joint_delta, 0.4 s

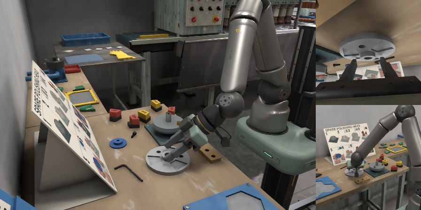R joints 6 24 35 126 -96 45 128, 552 99 38, 67 -30 -68, 41 91 0, 58. Torso joints 432. Base. Camera 842 655 471, -38 -83 -41, -91 41 1

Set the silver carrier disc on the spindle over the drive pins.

R495513496504480505522500 B500500500
